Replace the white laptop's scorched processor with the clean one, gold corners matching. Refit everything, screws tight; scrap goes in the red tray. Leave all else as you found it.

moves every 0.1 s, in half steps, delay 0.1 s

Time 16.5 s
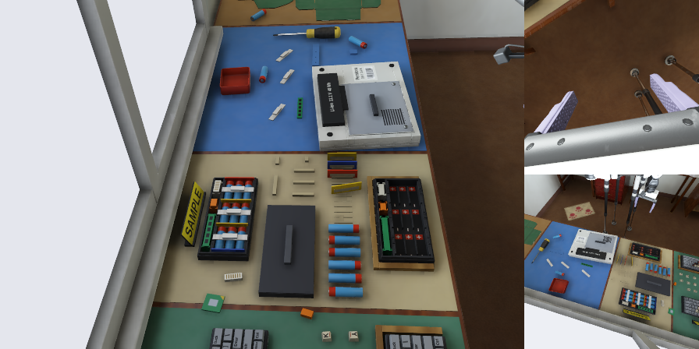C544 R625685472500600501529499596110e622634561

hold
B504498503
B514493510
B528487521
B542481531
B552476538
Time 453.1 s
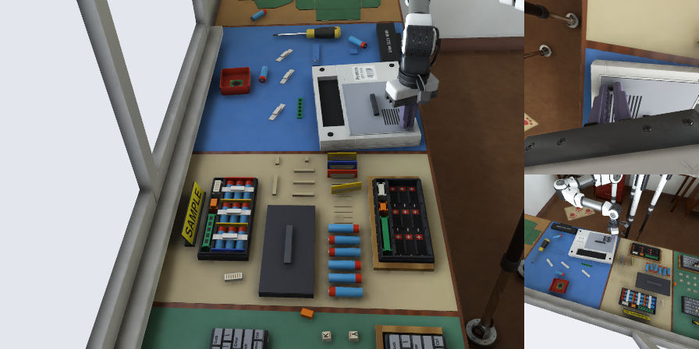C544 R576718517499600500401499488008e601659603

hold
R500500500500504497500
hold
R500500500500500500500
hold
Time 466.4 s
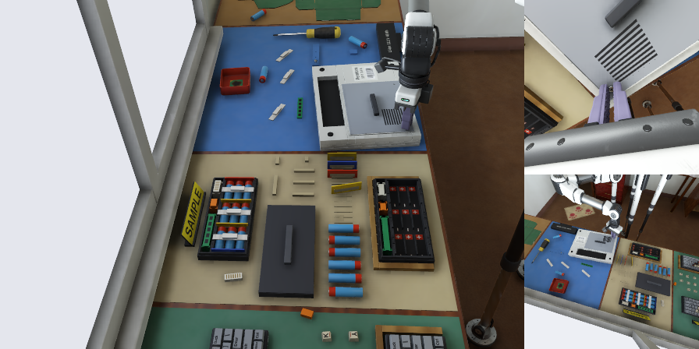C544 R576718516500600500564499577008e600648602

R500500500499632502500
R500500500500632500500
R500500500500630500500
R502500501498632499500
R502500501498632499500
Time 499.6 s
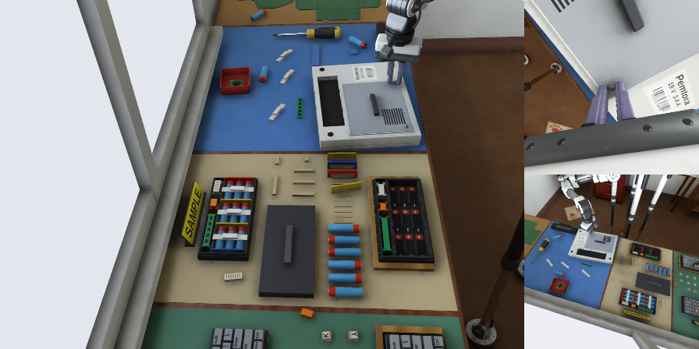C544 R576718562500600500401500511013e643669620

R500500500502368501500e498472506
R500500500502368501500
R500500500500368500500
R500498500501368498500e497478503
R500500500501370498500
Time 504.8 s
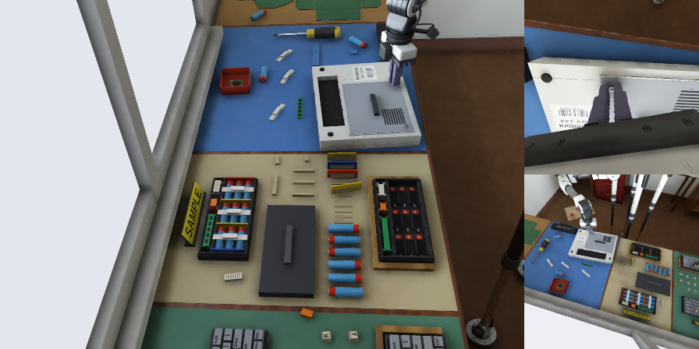C544 R576718562500600500506500400008e643663621

R502502501500632500500
R502502501498632499500e500534494
R502502501498632499500
R502502501498632499500e500514497
R502502501500632500500e499492502
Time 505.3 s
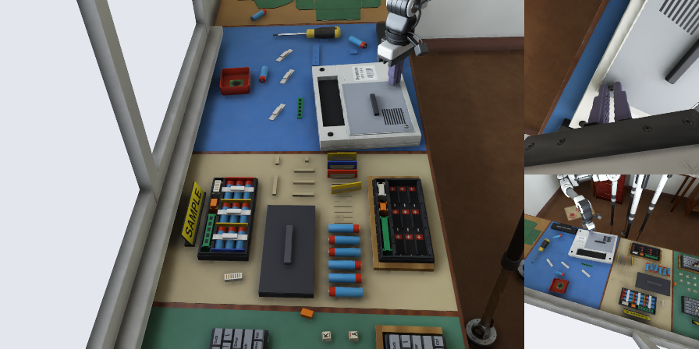C544 R576718562500600500412500452008e643669620

R502502501500630500500
R502502501500630500500
R502502501498604499500
R502502501498558499500
hold
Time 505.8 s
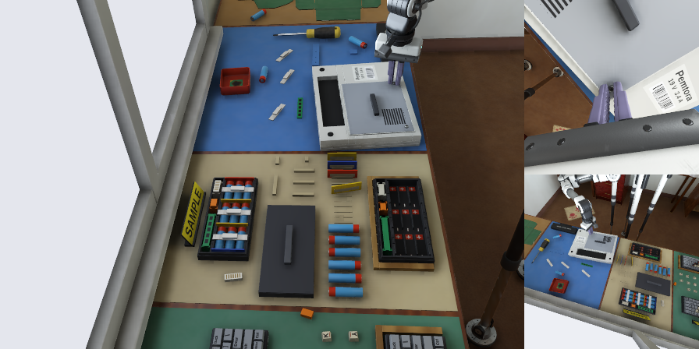C544 R576718562499600500413500548008e644671620

hold
hold
R500500500500500500500
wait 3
R500500500500500500510
R500500500500500500505
hold
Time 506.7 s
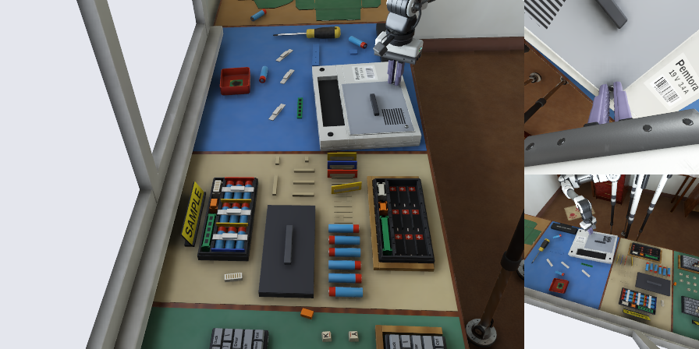C544 R576718562499600499414500552008e644671620

hold
R500500500501480498500
R500500500501434498500
R500500500503392500500
R502500501502372501500e500472506
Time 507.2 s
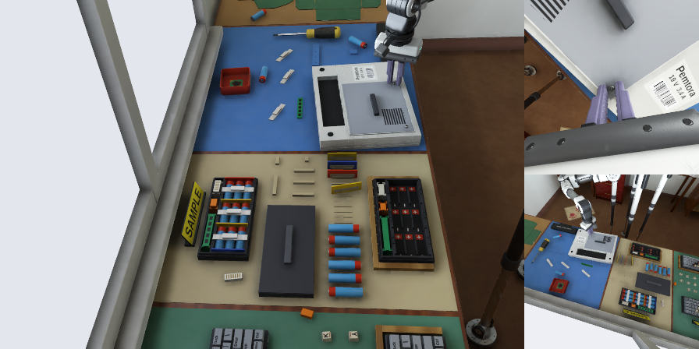C544 R576718562500600500404500526013e643668620

R500500500500368500500
R500500500500368500500
R500500500500368500500e497476503
R500500500502368501500
R500500500500368500500
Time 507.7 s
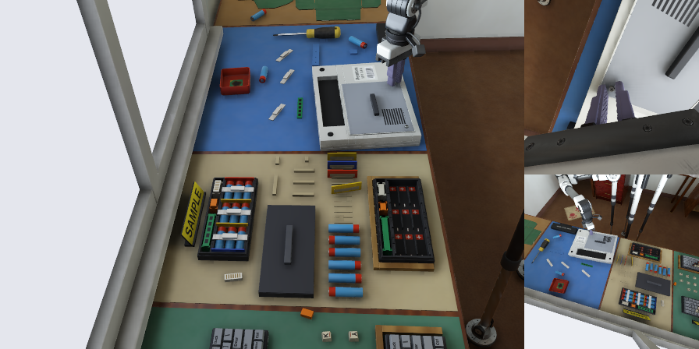C544 R576718562500600500435500424013e643662622

R500500500503368500500e497478503
R500500500501370498500
R500500500500370500500
R500500500500368500500
R500500500500368500500e499484502
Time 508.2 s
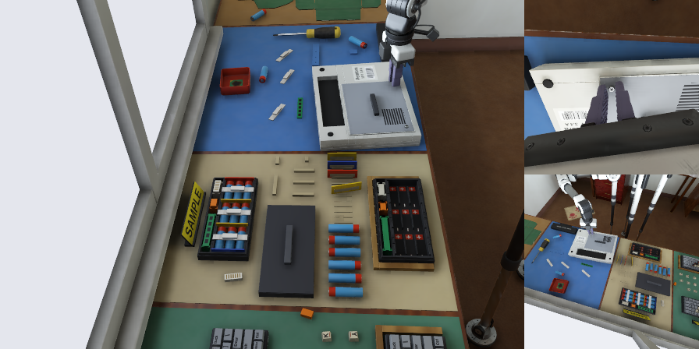C544 R576718562500600500540500408013e642655622

R500500500502368501500
R498500499500368500500
R500498500500368500500e497484500
R500500500501370498500
R500500500500370500500
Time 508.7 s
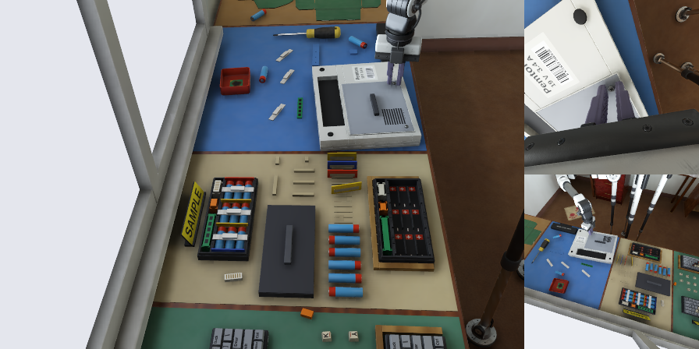C544 R576718562500600500600500497013e642652622

R498498499502368501500
R500500500502368501500
R500500500501368498500
R500500500501370498500
R500500500501368498500
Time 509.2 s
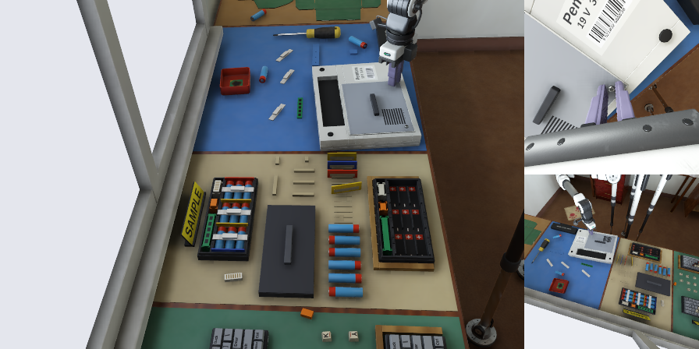C544 R576718562500600500546500589013e641648622

R500500500500368500500
R500500500500368500500
R500502500500388500500
R500500500502434501500
hold
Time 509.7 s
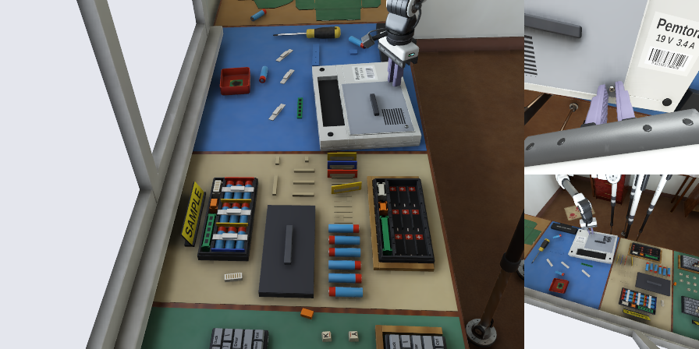C544 R576718562500600500446500584013e641645622

R500500500500496500500
hold
hold
R500500500500502500487
hold
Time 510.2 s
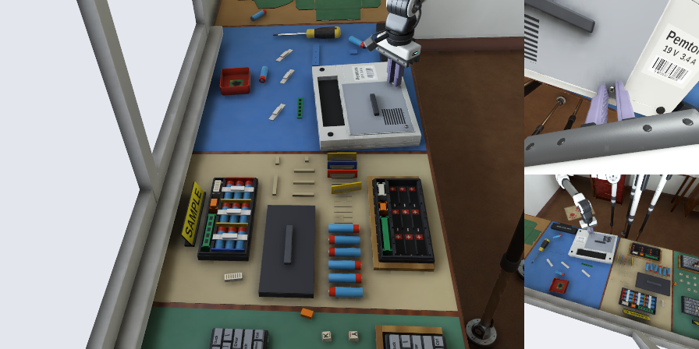C544 R576718562500600500443500582013e641645622

hold
hold
R500500500500502500500
R502500501500540500500
R502500501500588500500
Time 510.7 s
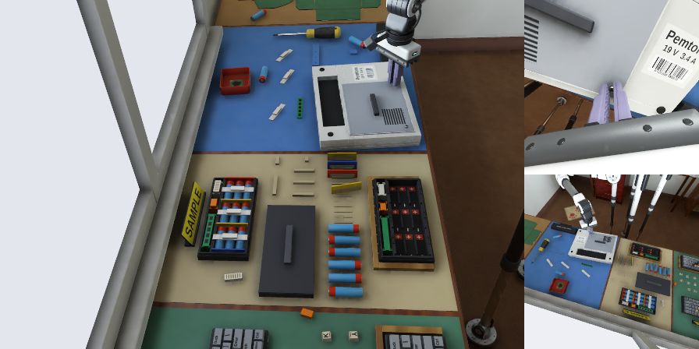C544 R576718562500600500445500583008e641645622

R502500501500622500500
R500500500498630499500
R500500500498630499500
R500500500497630500500
R500500500499632502500
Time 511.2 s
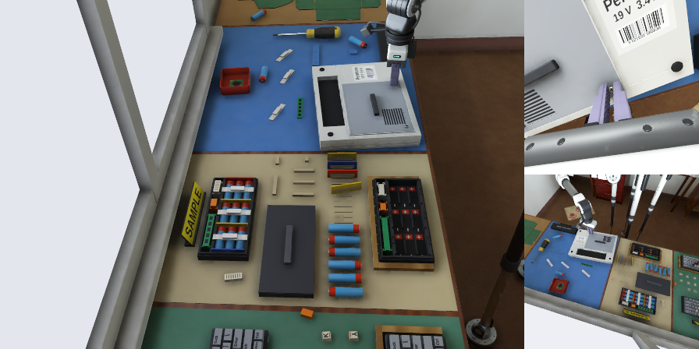C544 R576718562500600500543500590008e641646622

R501500498499632502500
R501500498500632500500
R501500498497632500500
R500500500497632500500
R500500500497630500500e506522502
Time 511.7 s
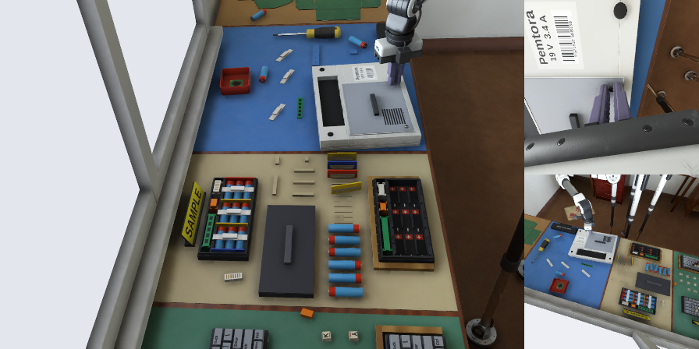C544 R576718562500600500600500499008e641646622

R500500500500630500500
R500500500500632500500
R500500500500632500500
R500500500499632502500
R500500500499632502500
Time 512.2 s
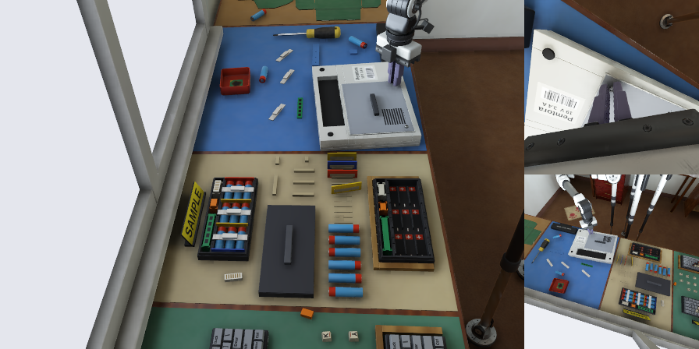C544 R576718562500600500543500410008e641650622

R500500500499632502500
R500500500498630499500
R500500500498630499500
R500500500500632500500
R500500503500632500500
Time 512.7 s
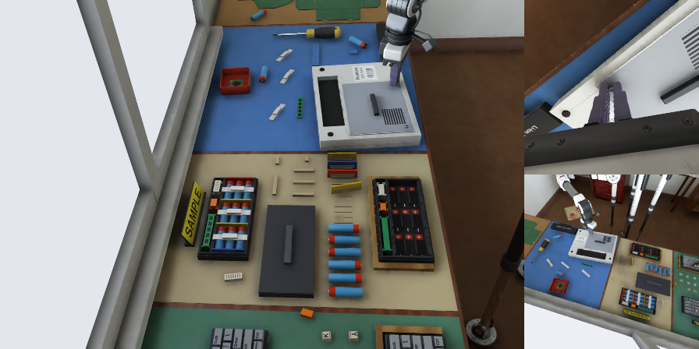C544 R576718562500600500437500422008e641651622

R500500503500632500500e503526500
R502500501499632502500
R502500501500632500500
R502500501500628500500
R502500501498590499500
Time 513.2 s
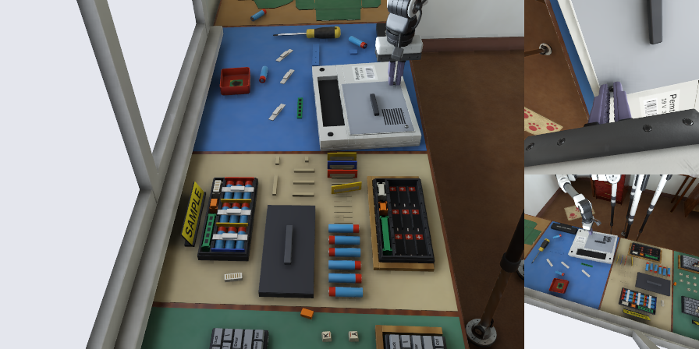C544 R576718562500600500403500524008e642656622

R503500503500542500500
hold
R503500503501502498500
hold
hold
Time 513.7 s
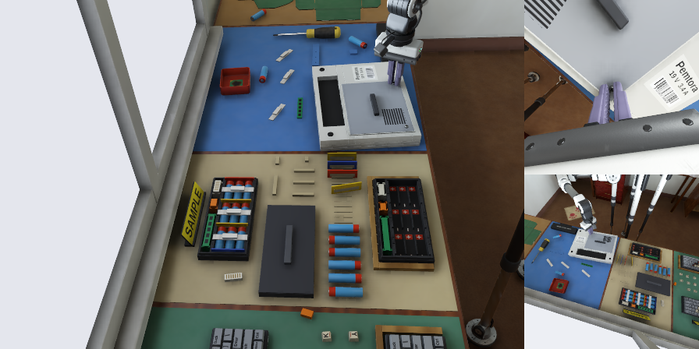C544 R576718562499600500414499551008e642657622

R500500500500500500500
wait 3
R500500500500498500510
R500500500500500500505
R500500500500500500500
hold
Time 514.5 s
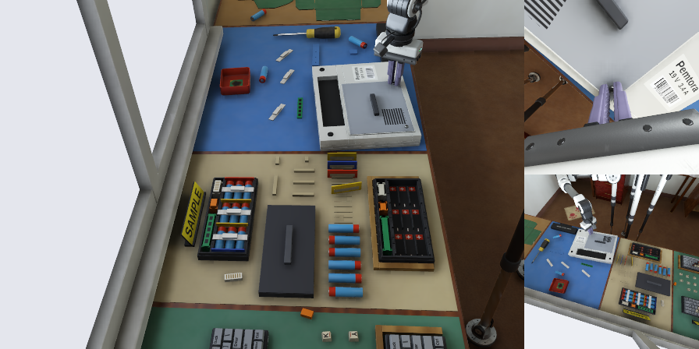C544 R576718562499600500414500552016e642657622

R502500501500488500500
R502500501501444498500
R502500501501398498500
R502500501501374498500
R500500500500370500500e502488501
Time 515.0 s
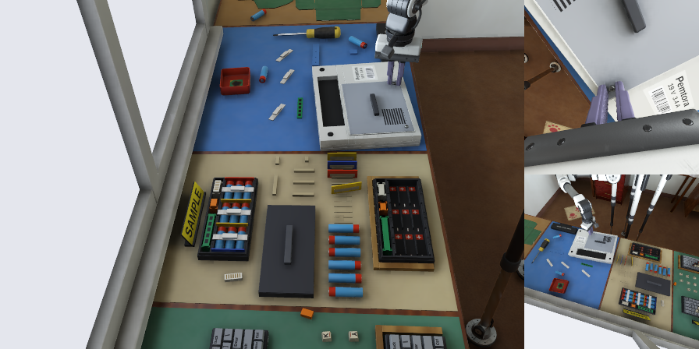C544 R576718562500600500400500509013e642654622

R500500500502368501500
R500500500502368501500e500492500
R500500500503368500500
R500500500501368498500
R500500500500368500500
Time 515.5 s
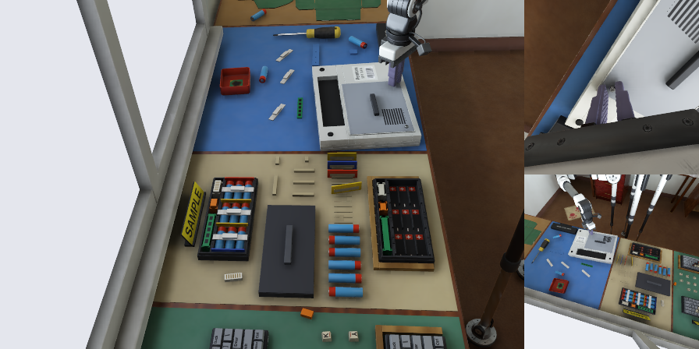C544 R576718562500600501449500414013e641651622

R500500500500368500500e502496501
R500500500500370500500
R500500500500370500500
R500500500502368501500
R500498500502368501500e498494499
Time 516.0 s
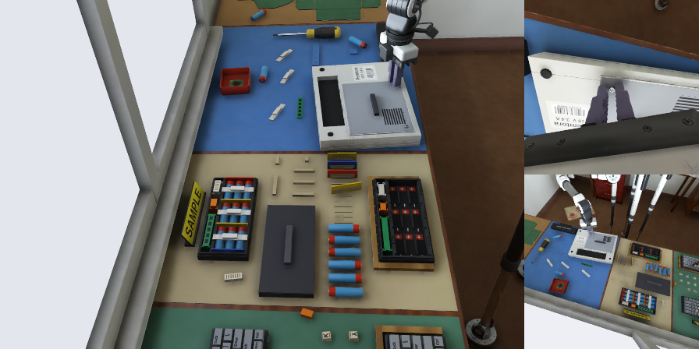C544 R576718562500600500556500417013e642649622

R500500500503368500500
R500500500501370498500
R500502500501368498500e498496499
R500500500500368500500
R500500500500368500500
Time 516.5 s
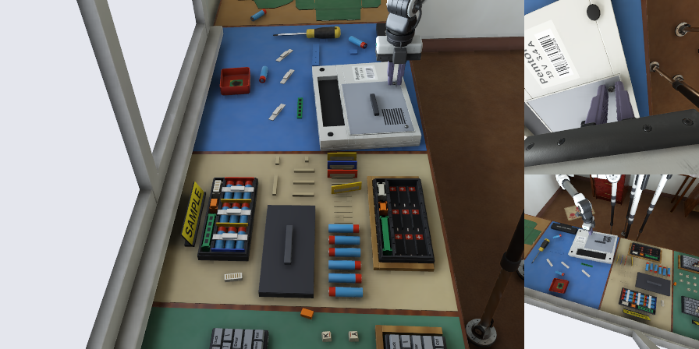C544 R576719562500600500599500515013e641648622

R500496500500370500500
R500500500501370498500
R500500500503368500500
R500500500502368501500
R501500498500368500500e500500500
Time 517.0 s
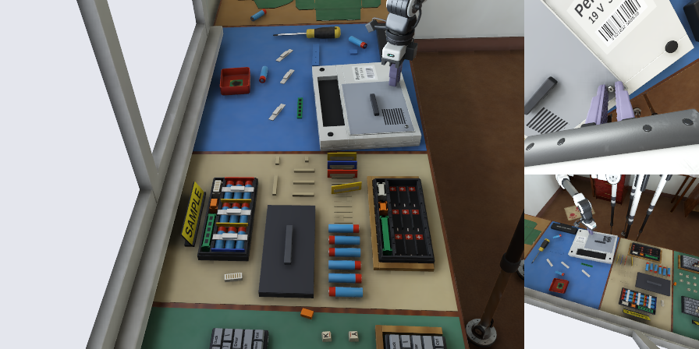C544 R576718562500600500529500596013e641645622

R500500500501370498500
R500502500501380498500
R500502500500424500500
R500500500500468500500
hold
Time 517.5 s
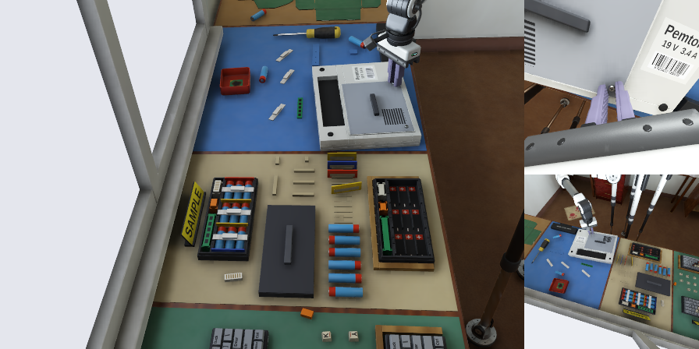C544 R576718562500600500444500583013e641644622

hold
R500500500500502500487
hold
hold
hold
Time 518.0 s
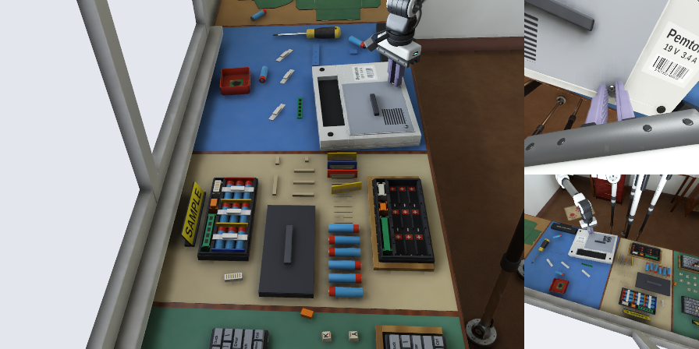C544 R576718562500600500443500582013e641644622

hold
hold
R500500500500510500500
R500500500500554500500
R500500500500600500500e502510501
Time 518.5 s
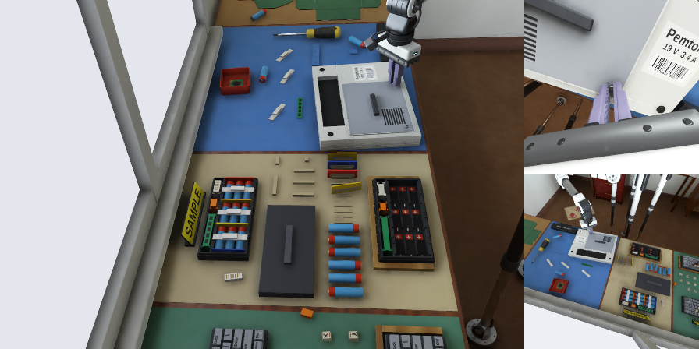C544 R576718562500600500448500585007e641644622

R500500500499626502500
R500500500499630502500
R500500500499632502500
R499500502498632499500
R499500502498632499500
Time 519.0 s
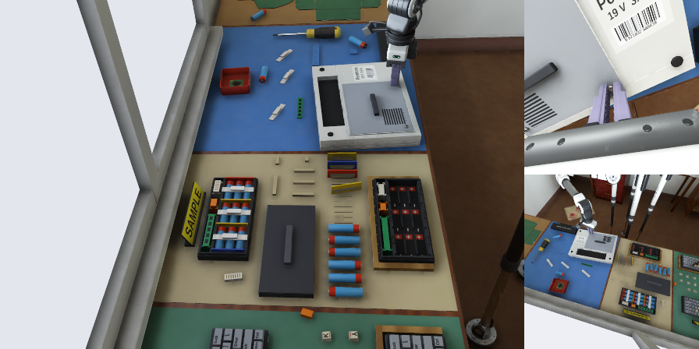C544 R576718562500600500550500587007e641646622

R500500503500630500500e502510501
R500500503500630500500
R500500503499632502500
R500500503500632500500
R500500503500632500500
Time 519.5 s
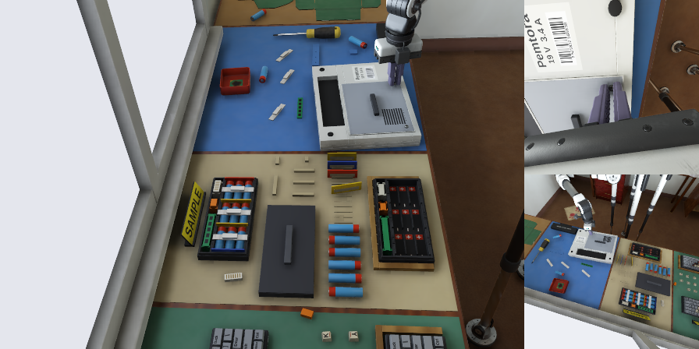C544 R576718561500600499600500493007e641648622

R503500503500632500500
R503500503500632500500
R503500503500632500500
R503500503500632497500
R504500501498632499500e502518501
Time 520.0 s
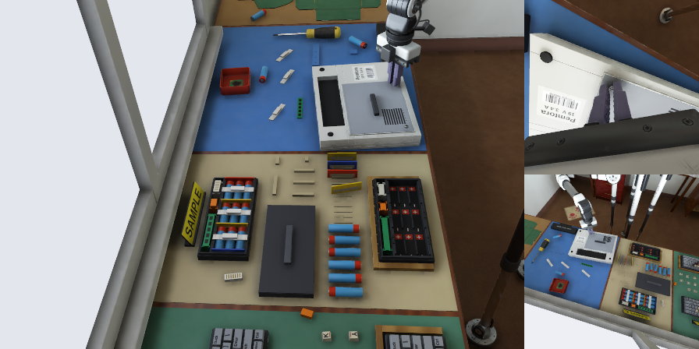C544 R576718562499600500536500407007e642649622

R504500501498630499500
R504500501498630499500
R504500501500632497500
R504500501498632499500
R503500500498632499500e502516501
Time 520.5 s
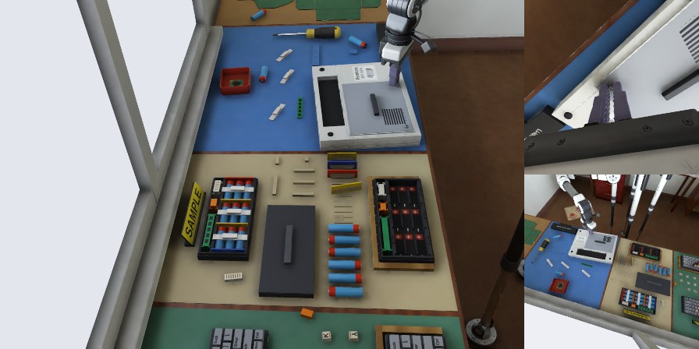C544 R576718562500600500432500427007e642652622

R503500500498632499500
R503500500498632499500
R503500500498630499500e503514500
R503500500498620499500
R503500500498576499500
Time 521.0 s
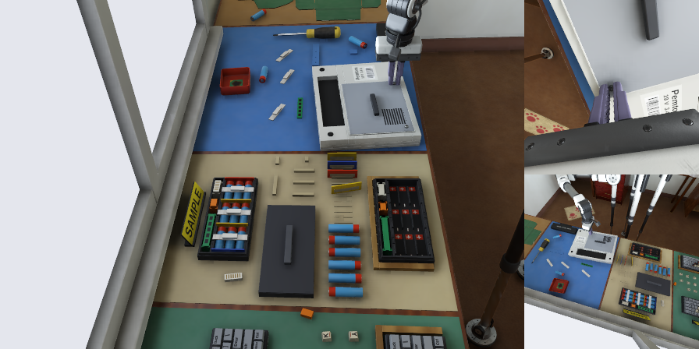C544 R576718562500600500404500530007e642656622

R501500498500532500500
hold
hold
R501500498500498500510
R501500498500498500506
